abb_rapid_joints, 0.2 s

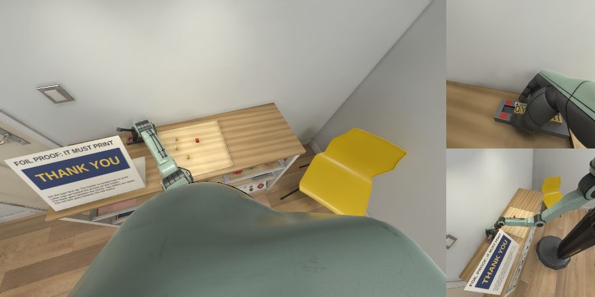R joints -16 34 63 10 -49 34, 800 287 42, 9 54 -84, 99 -16 0, 22, tips 20 27 149, 20 85 150, 8 52 88, -13 48 80. Torso joints 686. Base. Camera 94 -24 791, 49 -18 -85, -35 -94 0
MoveAbsJ [-16.2,33.6,62.9,10.2,-49.3,33.8], vmax, fine, tool0;
g_MoveTo 22.3;
Set_thumb [20.0,27.1,148.6];
Set_index [19.6,84.9,150.1];
Set_middle [8.2,52.2,87.9];
Set_ring [-13.3,48.5,79.6];
Set_torso [686.2];
Set_base [0.0,0.0,0.0];

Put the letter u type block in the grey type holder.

MoveAbsJ [-16.1,33.5,64.4,10.1,-50.7,34.0], vmax, fine, tool0;
g_MoveTo 22.0;
Set_thumb [19.9,26.7,148.9];
Set_index [19.4,84.5,150.1];
Set_middle [8.2,52.3,89.5];
Set_ring [-13.3,48.5,79.7];
